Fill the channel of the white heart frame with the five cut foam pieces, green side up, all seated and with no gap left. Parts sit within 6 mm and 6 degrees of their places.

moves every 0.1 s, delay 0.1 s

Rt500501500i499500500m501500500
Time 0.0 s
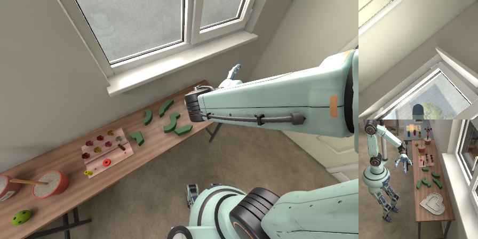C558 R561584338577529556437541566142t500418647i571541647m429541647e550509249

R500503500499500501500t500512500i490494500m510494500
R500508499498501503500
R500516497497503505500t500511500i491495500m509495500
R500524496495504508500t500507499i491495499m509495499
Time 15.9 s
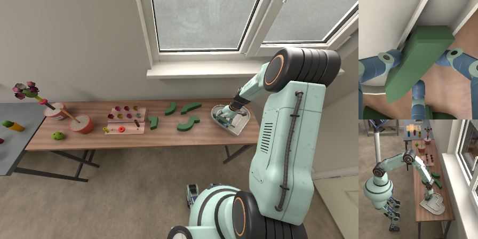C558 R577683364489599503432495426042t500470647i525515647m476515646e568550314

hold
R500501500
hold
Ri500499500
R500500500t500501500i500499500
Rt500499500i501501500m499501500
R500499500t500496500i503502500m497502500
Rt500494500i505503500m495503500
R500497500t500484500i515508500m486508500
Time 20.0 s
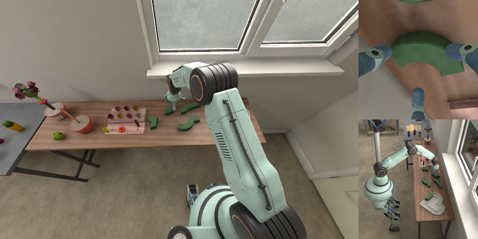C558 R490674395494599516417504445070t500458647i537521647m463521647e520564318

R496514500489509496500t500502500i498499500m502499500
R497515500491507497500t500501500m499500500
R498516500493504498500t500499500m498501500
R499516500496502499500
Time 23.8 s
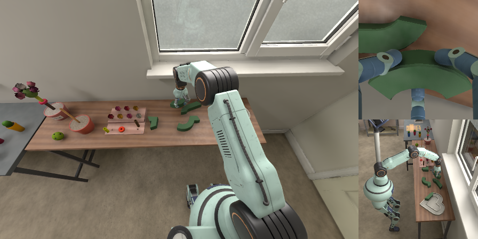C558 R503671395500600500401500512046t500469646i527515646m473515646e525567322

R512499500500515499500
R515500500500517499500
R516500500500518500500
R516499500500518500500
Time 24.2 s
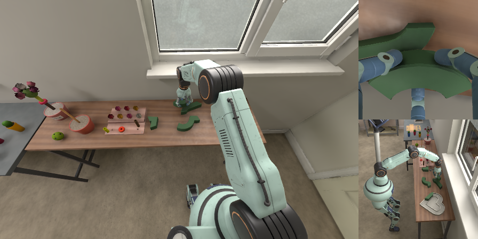C558 R510671395500600500407500538045t500470646i527515647m473515646e529565322

R515499500500518500500
R515500500500518500500t500501500
R516500500500518500500
R516500500500518500500
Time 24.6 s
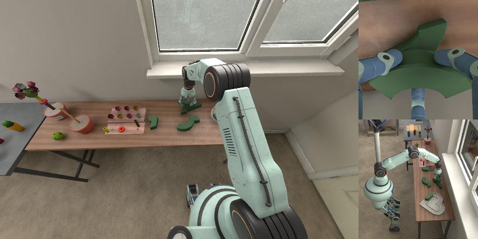C558 R517670394500600500421500561045t500470647i527515647m473515646e532563322

R516499500500519499500
R515499500500518499500
R515499500500517500500m501500499
R516500500500518500500
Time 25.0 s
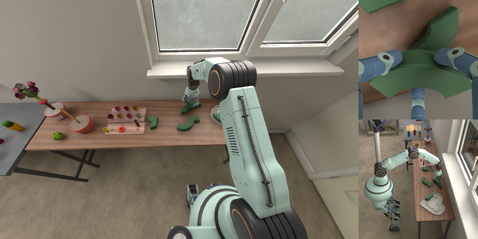C558 R523670394500600500438500579045t500470647i527515647m473515646e535562322

R516500500500519500500
R515499500500518500500m501500500
R516499500500518500500
R516500500500518500500
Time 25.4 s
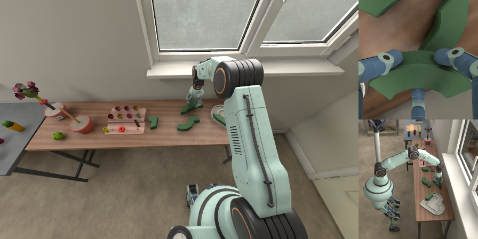C558 R530670394500600500463500593045t500470647i526515647m473516646e539561322

R515500500500518499500
R516499500500518499500
R516499500500518500500
R516499500500518500500
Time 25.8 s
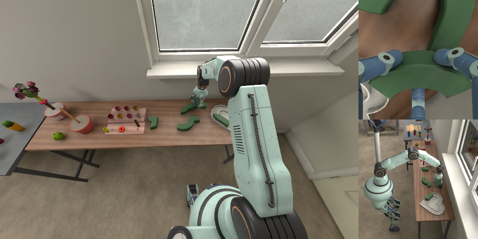C558 R537670394500600500489500599045t500470647i526515647m473516646e542560322

R516500500500518500500
R515500500500518500500
R515500500500518500500
R515499501500518500500
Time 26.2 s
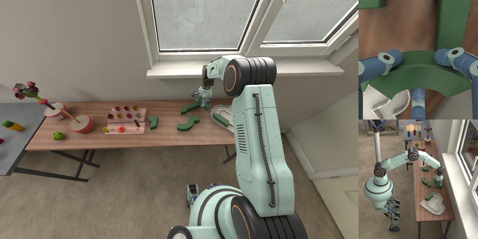C558 R543670394500600500517500599045t500470647i526515647m473516646e545559321

R515499500500518500500
R516500500500518499500
R516500500500518499500
R515499500500518500500
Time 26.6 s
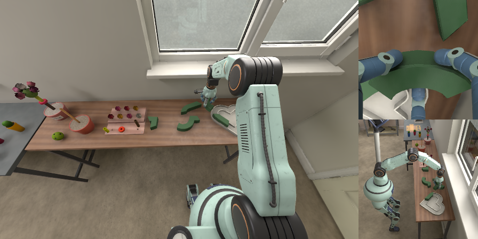C558 R550669394500600500543500590045t500470647i526515647m473516646e549559321

R515499500500518500500
R516500500500518500500
R516500500500518500500
R516500500500518500500
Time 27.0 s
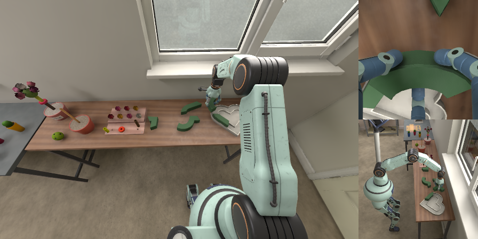C558 R558669394500600500569500572045t500470647i526515647m473516646e553559321

R515499500500518499500
R515499500500518499500
R516499500500518500500
R516500500500518500500
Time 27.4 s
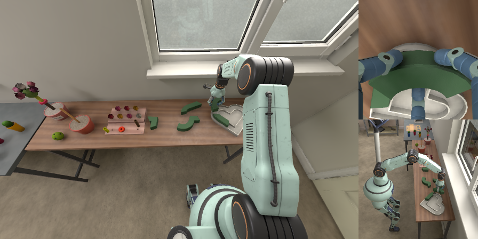C558 R564669393500600500585500553045t500470647i526515647m473516646e556559321

R513500500500516500500
R511500500500513500500
R508500500500509500500
R505500500500506500500
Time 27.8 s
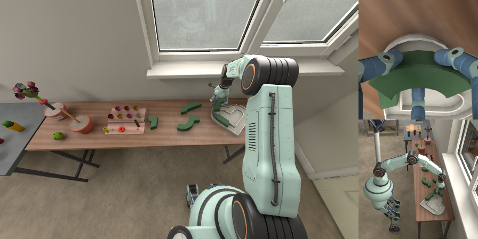C558 R570669393500600500594500533045t500470647i526515647m473516646e559559321

hold
R501500500t500501499i497499499m502499500
hold
hold
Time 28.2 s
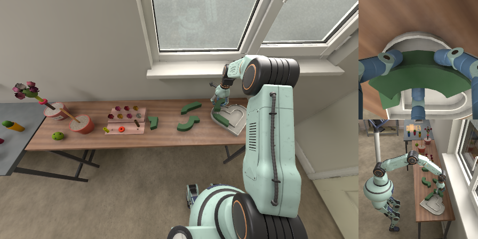C558 R571669393500600500595500530044t500470646i526515647m473516646e560560321

R501500500501502500500t500502500i497498499m503498499
R501501499t500503500i496497499m504498499
R502503498502502500500m505498499
R502506498502502500500t500503499
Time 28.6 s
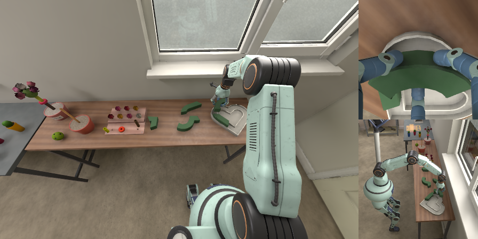C558 R571669393500600502596500528043t500471646i525514646m473515646e560559321

R501507499
R500509500
R500512500i496499499
R500514500
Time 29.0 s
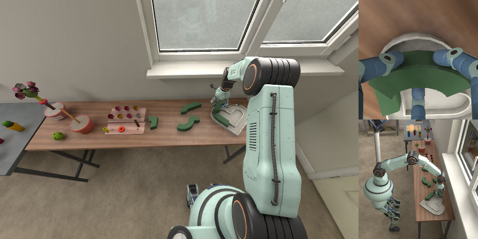C558 R571674393500600503596500526042t500472646i525514646m474515646e560561321

R500515500m503498499
R500514500i496498499
R500512500
R500511500
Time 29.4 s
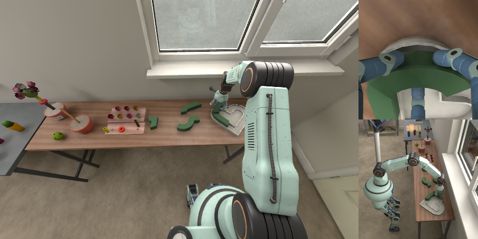C558 R571679393500600503596500526042t500472646i525514646m474515646e560564323

R500510500m504498499
R500509500
R500507500
R500505500
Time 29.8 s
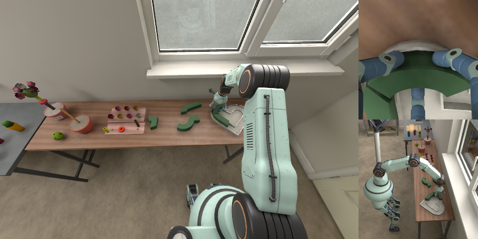C558 R571683393500600503596500526040t500472646i524514646m475514646e560567324

R500504500m503499499
hold
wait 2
R500501500t500501500i499500500m501500500
Rt500499500i501500500m500500501
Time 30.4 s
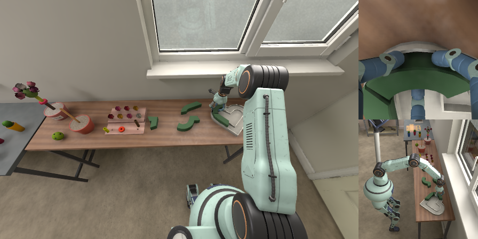C558 R571684393500600503596499526039t500473646i524513646m475514645e560567324

Rt500497500i502501500m498501500
R500500500t500495500i504502500m496502500
R500497500t500489500i510506500m490506500
R499493499t500480501i518511501m482511501
R494486495500499500500m485509501
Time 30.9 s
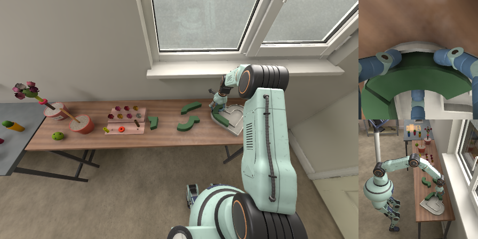C558 R571683393500600503596500526049t500467646i528515646m471516646e560567324

R488480491501497501500i511507500
R480475485501494501500
R473473480502491500500
R466476474502489500500t500499500
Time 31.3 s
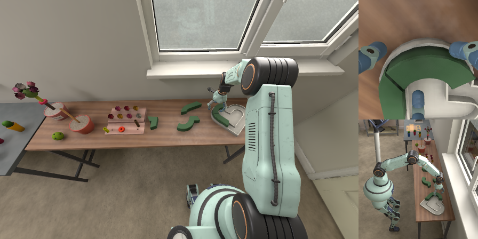C558 R564674388499600505595500533083t500450647i543525647m457525647e556553318

R462481470502488500500
R459487468502487500500
R458494468502487501500
R457499467503487501500
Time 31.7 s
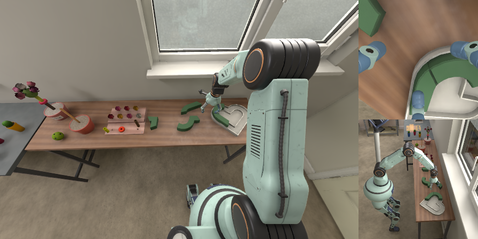C558 R550667377498600508588497547084t500450647i543525646m457525647e550543311

R457501467503487500500
R456502466503486500500
R457503467503486500500
R461502471502488500500
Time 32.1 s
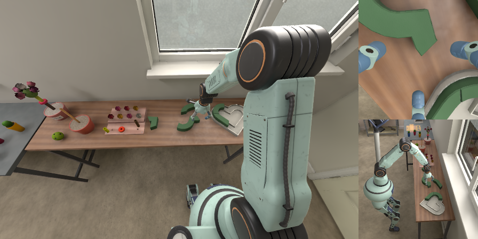C558 R530667363496599513577495564084t500450647i543525646m457525647e541536304

R467501475502490500500
R477501482502493500500
R485501488501495500500
R493500495
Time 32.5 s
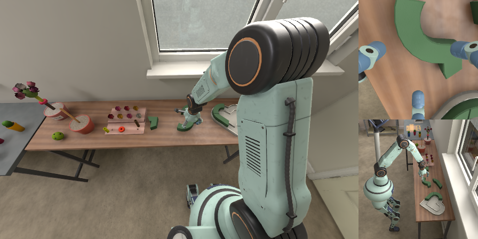C558 R516668353495599516566491575084t500450647i543525646m457525647e534532299

hold
R500500500
hold
R500501500t500505500i496497500m504498500
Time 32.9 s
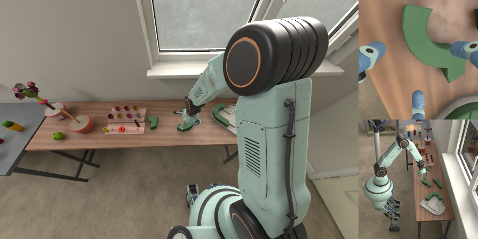C558 R514668351495599516564491576084t500450647i543525646m457525647e533532298

R500505501498500499500
R499511503495500498500t500505500i496498500m504498500
R498519505493500497500t500505500i496498500m504498500
R498524506491500497500t500505500i495498500m504497500
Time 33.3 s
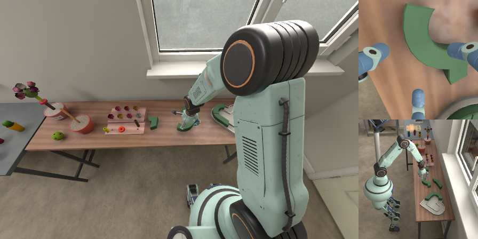C558 R513670352496599512564493576076t500454647i540523646m460523647e532535301

R498526504492500498500t500503500i497498500
R499524502494500498500t500504499i495497499m506497499
R500520501t500502500i498499500m503499500
R500515501t500501500i499500500m501500500
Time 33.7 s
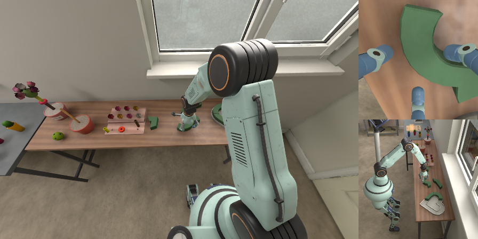C558 R513682353500600500564500577065t500459646i535520646m465520646e528546310

R500510500t500499500
R500506500t500499500
hold
hold
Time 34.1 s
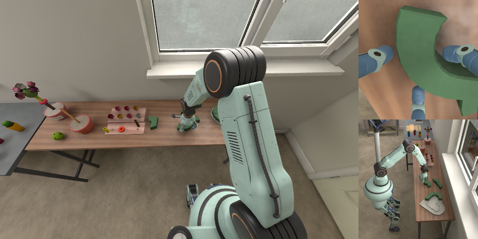C558 R513686353500600500564500577065t500459646i535520646m465520647e528549312

hold
Rt500512500i490494500m510494500
hold
Rt500512500i490494500m510494500
Rt500502499i497498499m504498499
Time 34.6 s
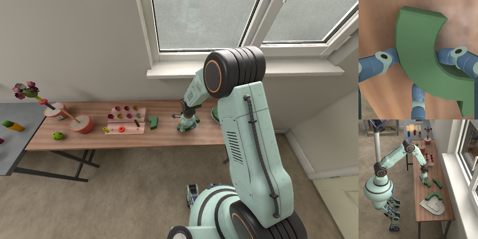C558 R513686353500600500564500577048t500469647i528517647m473516647e528548312

Rt500502499i497498499
hold
R500498500
R500494500
R502489501500498500500
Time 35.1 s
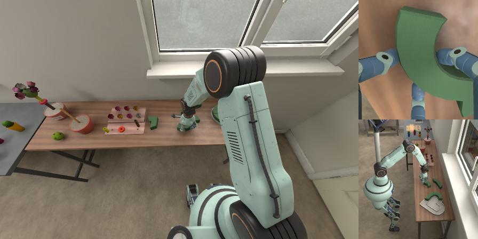C558 R513685353500600500564500577048t500469646i528516647m473516647e528548311

R506484502500495500500
R512481504500492500500
R518482506499488500500i497497499
R521483507499485500500
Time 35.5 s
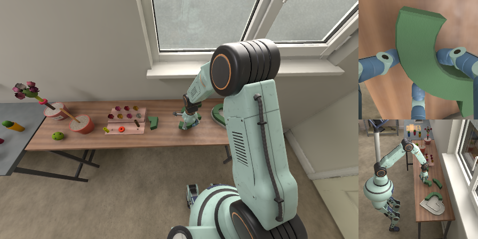C558 R517678354500600500557500582047t500469646i528516647m473516647e531544309

R522485508500484500500
R518488506500486500500i497498499
R513491504500491500500
R507494503500495500500
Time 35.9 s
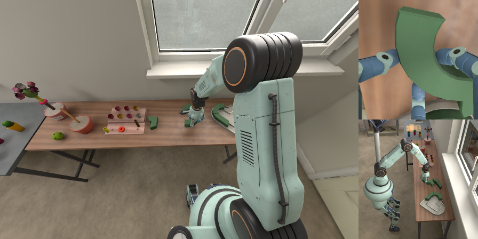C558 R526672357500600500537500593047t500469646i528516646m473516646e537539307

R503498501
hold
hold
R503500501500498500500t500501499
R506500503500495500500i498499499m501499499
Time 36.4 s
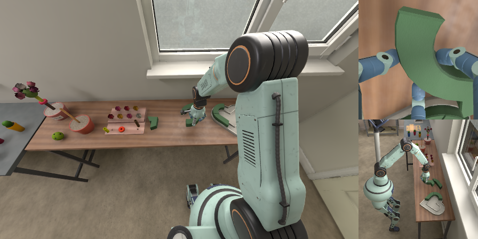C558 R527671357500600500535500594047t500469646i528516646m473516646e537539307

R512500504500491500500m501499500
R517499506500488500500i499500500m500499500
R521499507500485500500
R524499508500483500500t500500501
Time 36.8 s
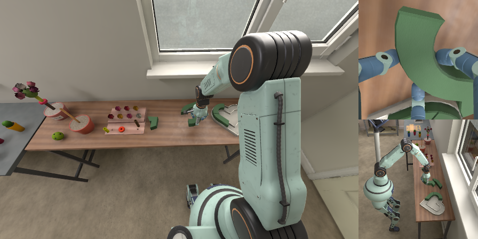C558 R533671360500600500520500598047t500469646i527516646m473515646e541540308

R525499508500482500500i499498500m501500500
R525498508500482500500t500501500m502500499
R525498509500482500500i498499500
R525499509500482500500m502499499
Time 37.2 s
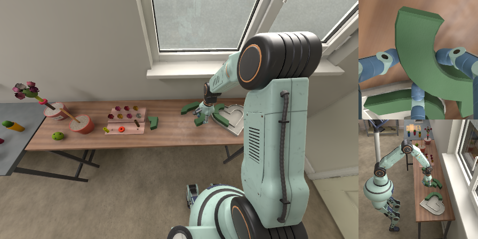C558 R544670363500600500493500600047t500468646i528516647m473515646e547540309

R525499508500482500500m501499500
R525498508500482500500
R525499509501482500500i498499499
R526499509501482500500m502499500
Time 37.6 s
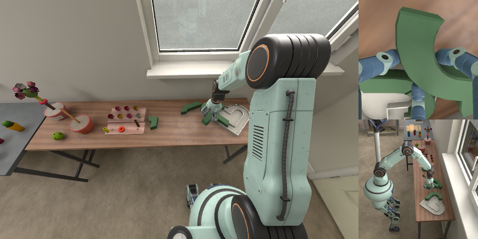C558 R553670366500600499469500595047t500469646i527516647m473515646e551541310

R525499508500482500500
R525498508500482500500
R525499508500482500500
R525499509500482500500
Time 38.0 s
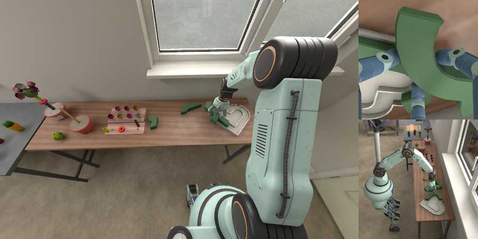C558 R566669370500600500442500581046t500469646i527516646m473515647e558544311

R525499509500482500500
R525498509500481500500
R525498508500481500500t500501500
R525499508501482500500
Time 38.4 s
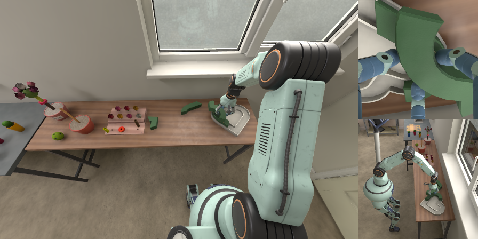C558 R576668373500600500423500564046t500469646i527516646m473515647e562546312

R525499508501482499500
R525499509500482499500
R525499509500482500500
R526499509500482500500
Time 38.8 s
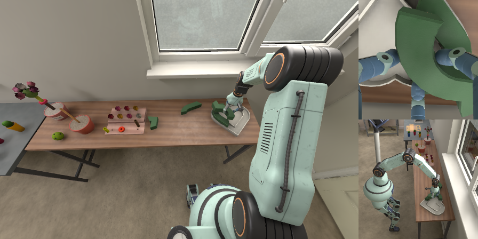C558 R587668376500600500409500541046t500469646i527516646m473515647e567549313

R525498508500482500500
R525499508500482500500
R525499509501482500500
R525499509501482500500i499498500
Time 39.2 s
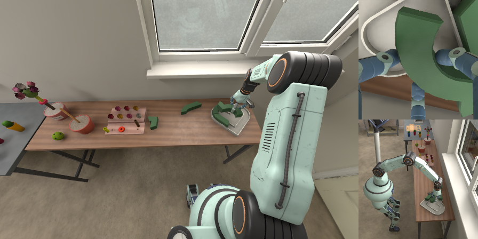C558 R598667380500600500401500514046t500469646i527516646m474515646e573554315

R525498509500482500500
R525499508500483500500
R522499508500484500500i498499499
R519499506500486500500
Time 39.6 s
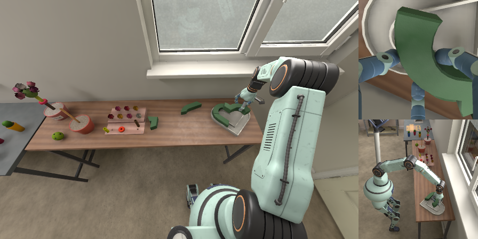C558 R610667383500600500401500487046t500469646i527515647m474515646e579559316

R513499504501490500500
R508500503501494500500i499500500
R504500502
hold
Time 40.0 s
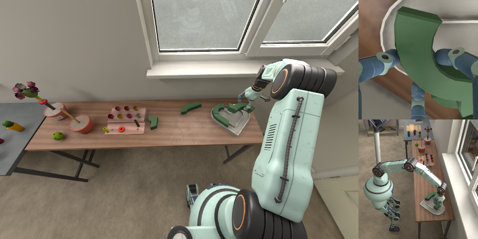C558 R616666385500600500404500471045t500469646i527515646m474515646e582563317

hold
R500500499
R500500500t500502500i497498499m502499499
R500501506i496498499m503498499
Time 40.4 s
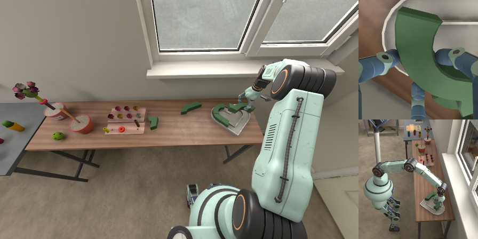C558 R616666385500600500404500471046t500469646i527516646m474515646e582563317

R499503512499499500500t500503500m504498499
R499505521499499501500t500503499i496498499
R499506527500499501500
R499508525
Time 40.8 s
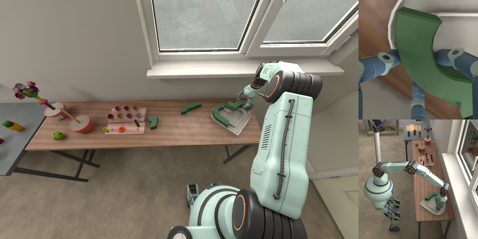C558 R616668394499600499405499470044t500470646i526515646m475514646e583574321

R499508518500499500500
R499508510
R500509503
R500511500
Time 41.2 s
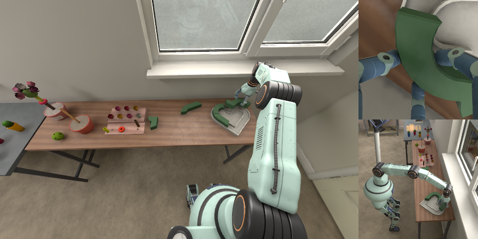C558 R616671399499600499405499469043t500470646i526515646m475514646e583583323

R500514500
R500515500
R500515500
R500513500i497498499
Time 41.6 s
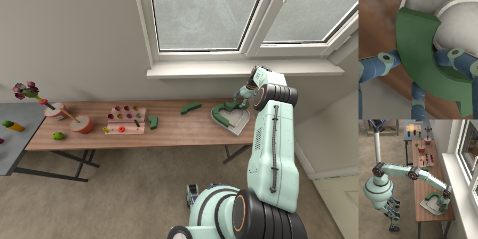C558 R616677399499600499405499469043t500470646i526515646m475514646e583586324

R500511500
R500510500
R500511500
R501509500i496497499
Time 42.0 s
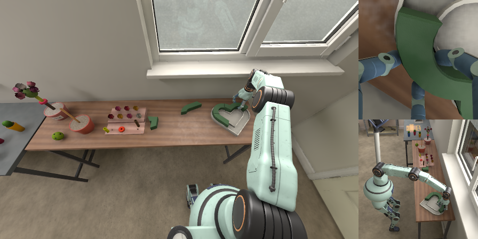C558 R616682399499600499405499469042t500471646i526515646m476514646e584589325

R500505500i497498499
R500504501
Ri497498499
R500502500
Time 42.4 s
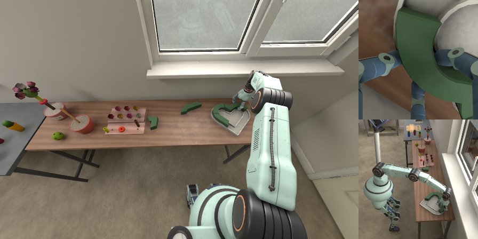C558 R616684399499600499405499469041t500472646i526515646m476513646e584591325

R500501500
hold
Ri498499500
Ri499500500m501500500
R500500500t500499500i501501500m499501500
Rt500496500i503502500m497502500
